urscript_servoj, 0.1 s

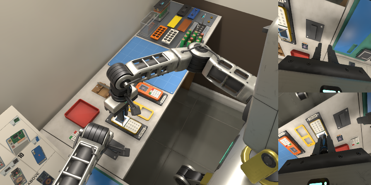R joints 92 6 -82 78 -89 98 -106, 452 31 106, -1 0 -100, 3 100 0, 16. L joints 115 48 -118 117 91 -66 80, 428 177 61, 20 -7 -98, -22 97 -11, 20. Torso joints 304. Base. Camera 160 307 759, 38 -48 -79, -76 -65 3
servoj([1.6121, 0.1055, -1.4347, 1.3619, -1.5525, 1.7187, -1.8535]) # right
rq_move(219) # right
servoj([2.0002, 0.8416, -2.0606, 2.0479, 1.5949, -1.1588, 1.3941]) # left
rq_move(208) # left
set_torso([0.304])
set_base([0.000, 0.000, 0.0000])

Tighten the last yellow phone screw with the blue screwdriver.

servoj([1.6097, 0.1018, -1.4407, 1.3549, -1.5543, 1.7085, -1.3252]) # right
rq_move(255) # right
servoj([2.0001, 0.8410, -2.0602, 2.0459, 1.5963, -1.1591, 1.3924]) # left
set_base([0.000, 0.000, -0.0001])
